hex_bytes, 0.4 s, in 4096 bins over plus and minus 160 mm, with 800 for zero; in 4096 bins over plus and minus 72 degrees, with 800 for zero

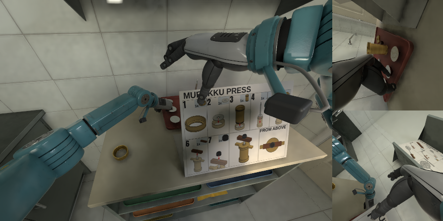R 39 125 252, -29 85 44, -68 -51 52, 96, tips 15 -12 123, 21 106 124, 4 106 125. L -16 416 496, -11 82 56, -98 0 -19, 13, tips 15 -26 124, 15 -67 125, 6 -43 74. Base. Head -10 40. Camera 456, 0 64 77, 100 0 0

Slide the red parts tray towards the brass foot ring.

80080080080080080000080080080080080080080080080085D7FC8BA800800800D82800800800800800800800800800800800800800800
